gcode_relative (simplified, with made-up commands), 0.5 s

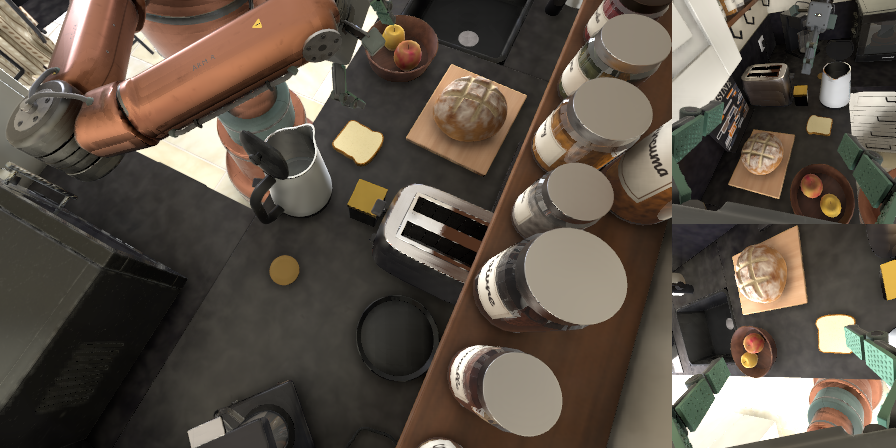R 522 -281 315, 32 38 -87, -14 -89 -44, 138. L 577 59 473, 8 -88 -48, -90 14 -41, 138. Camera 608 -751 838, -13 28 -95, 96 26 -6

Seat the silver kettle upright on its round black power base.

T1 G91 G1 X-38.2 Y5.3 Z-15.2 A-12.5 B5.0 C-16.3 S138.0
T2 G91 G1 X0.0 Y-0.2 Z0.0
